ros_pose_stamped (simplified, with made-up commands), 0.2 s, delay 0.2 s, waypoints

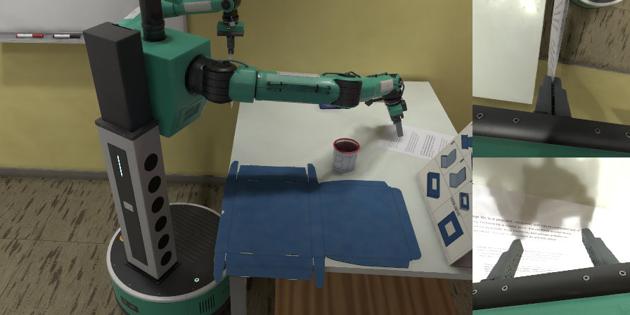R 692 -674 29, 16 -28 -95, 86 50 0, 85. L 535 44 250, -1 1 -100, -50 86 1, 2. Base. Camera -950 -1055 1030, 65 48 -59, 58 -82 -2
right_pose: {position: {x: 0.6920, y: -0.6742, z: 0.0286}, orientation: {x: 0.491, y: 0.855, z: -0.083, w: 0.143}}
right_gripper: {position: 0.0847}
left_pose: {position: {x: 0.5353, y: 0.0437, z: 0.2504}, orientation: {x: 0.261, y: -0.965, z: -0.003, w: 0.002}}
left_gripper: {position: 0.0017}
base: {forward: 0.0000, left: 0.0000, turn_left: 0.000}

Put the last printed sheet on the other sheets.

right_pose: {position: {x: 0.6919, y: -0.6739, z: 0.0123}, orientation: {x: 0.491, y: 0.855, z: -0.082, w: 0.144}}
left_pose: {position: {x: 0.5354, y: 0.0436, z: 0.2504}, orientation: {x: 0.261, y: -0.965, z: -0.003, w: 0.002}}
left_gripper: {position: 0.0002}
